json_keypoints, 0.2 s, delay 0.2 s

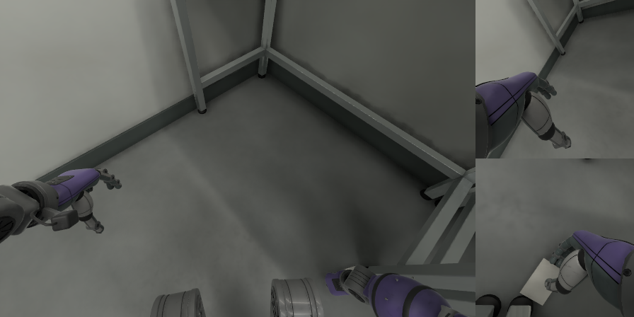R 202 -388 35, 10 -66 -74, -12 73 -67, 31, tips 15 24 124, 23 68 125, 7 71 125, -10 40 66. L 427 266 443, -15 0 -99, -99 0 15, 86, tips 15 3 124, 24 -97 126, 7 -97 125, -10 -40 66. Base. Head -6 60. Camera 274 -7 863, 50 -5 -87, -10 -99 0
{"right": {"points": [189.8, -308.8, 123.8, 204.6, -407.0, 51.8, 198.5, -369.9, 17.8], "thumb": [14.8, 23.9, 123.9], "index": [23.2, 68.5, 124.9], "middle": [6.5, 70.6, 125.4], "ring": [-10.0, 40.4, 66.4]}, "left": {"points": [444.5, 265.8, 561.6, 374.4, 266.1, 450.9, 478.8, 266.2, 435.1], "thumb": [14.7, 3.3, 124.1], "index": [24.1, -97.0, 125.7], "middle": [6.6, -97.4, 125.4], "ring": [-10.1, -40.0, 66.2]}, "base": [0.0, 0.0, 0.000], "head": [-0.101, 1.050]}

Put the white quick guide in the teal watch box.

{"right": {"points": [189.3, -308.7, 124.3, 205.0, -410.1, 57.9, 200.0, -378.6, 24.6], "thumb": [15.0, 23.9, 123.9], "index": [24.0, 69.2, 125.8], "middle": [5.6, 61.3, 122.7], "ring": [-10.0, 40.4, 66.5]}, "left": {"points": [444.5, 265.8, 561.6, 374.3, 266.1, 450.9, 478.9, 266.2, 435.0], "thumb": [14.7, 4.1, 124.1], "index": [24.1, -96.4, 125.7], "middle": [6.6, -96.8, 125.4], "ring": [-10.1, -40.0, 66.3]}, "base": [-0.2, 0.1, 0.000]}
